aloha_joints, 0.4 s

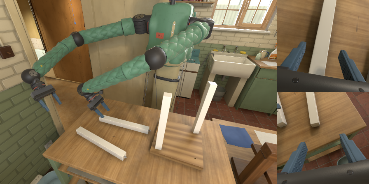R joints 67 58 -81 74 -58 66 -82, 865 -459 189, 6 64 -76, 100 -9 0, 66. L joints 81 -16 -121 63 93 -100 -3, 680 -236 79, -7 64 -76, 99 11 0, 66. Torso joints 931. Camera 1242 252 700, -78 -34 -53, -41 91 3
[1.408, -0.283, -2.113, 1.092, 1.615, -1.752, -0.050, 0.60, 1.178, 1.019, -1.407, 1.300, -1.016, 1.158, -1.433, 0.60, 0.931]

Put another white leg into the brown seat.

[1.381, -0.281, -2.125, 1.076, 1.595, -1.737, -0.055, 0.60, 1.178, 1.019, -1.407, 1.300, -1.017, 1.158, -1.433, 0.60, 0.930]
